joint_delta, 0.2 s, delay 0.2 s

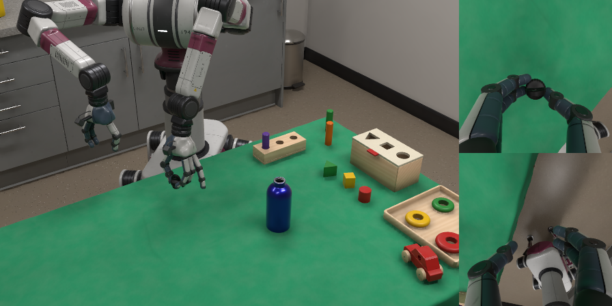R joints 113 24 62 95 103 68 -5, 553 -98 132, -1 0 -100, -34 -94 0, 60, tips 0 -40 145, 23 38 147, 0 38 147, -23 103 129. L joints 129 2 12 92 -34 -16 110, 636 167 80, 26 -6 -96, -25 -97 -1, 24, tips 0 21 144, 23 -16 145, 0 -21 147, -23 -77 145. Torso joints 180. Camera 2053 674 1100, -83 -20 -53, -22 97 -2

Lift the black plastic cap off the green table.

R501500500501499499501499t500501500i500500500m500500500r500499500 L513344458605588598627485t500476490i500513495m500522491r500500500
